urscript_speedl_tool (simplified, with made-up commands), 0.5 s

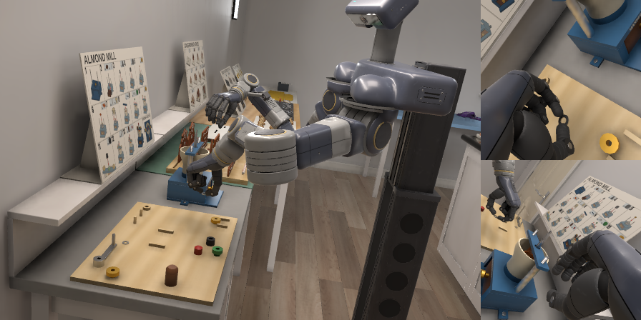R -31 333 1506, -27 85 -45, -39 -53 -75, 20, tips 15 30 124, 21 64 125, 4 64 125, -12 65 122, -28 67 109. L -44 460 1136, 0 100 0, 84 0 -54, 3, tips 18 -33 106, 19 -58 108, 7 -45 65, -10 -42 58, -22 -41 52. Base. Camera 549, 4 29 96, 99 -13 0

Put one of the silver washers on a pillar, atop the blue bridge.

right: speedl(in_tool([0.000, -0.001, 0.000, 0.00, 0.00, 0.00]), a=5)
right: rq_move(203)
right: set_thumb([0.000, 0.000, 0.000])
right: set_index([0.000, 0.000, 0.000])
right: set_middle([0.000, 0.000, 0.000])
right: set_ring([0.000, 0.000, 0.000])
right: set_little([0.000, 0.000, 0.000])
left: speedl(in_tool([0.198, -0.073, -0.110, 0.01, 0.00, 0.15]), a=5)
left: rq_move(255)
left: set_thumb([0.000, 0.000, 0.000])
left: set_index([0.000, 0.000, 0.000])
left: set_middle([0.000, 0.000, 0.000])
left: set_ring([0.000, 0.000, 0.000])
left: set_little([0.000, 0.000, 0.000])
set_base([0.000, 0.000, 0.000])
